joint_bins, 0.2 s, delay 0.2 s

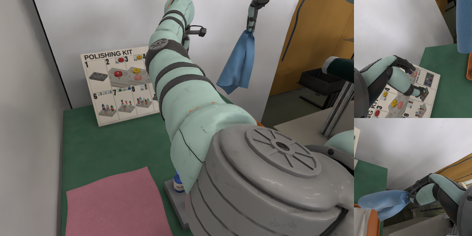R joints 120 27 -93 41 -124 97 -145, 683 -86 369, 0 0 -100, 90 -44 0, 0, tips 15 37 102, 18 49 105, 3 43 105. L joints 94 29 -49 35 89 -78 24, 736 142 263, 2 5 -100, -94 35 0, 50, tips 13 -8 104, 18 -71 106, 3 -70 105. Torso joints 241. Base. Camera -20 323 532, 80 -16 -58, -20 -98 0

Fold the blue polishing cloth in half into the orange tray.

128 128 128 128 128 128 128 0 128 128 128 128 128 128 128 128 128 128 128 128 127 128 128 128 160 128 128 128 128 128 128 128 128 128 128 127 127 153
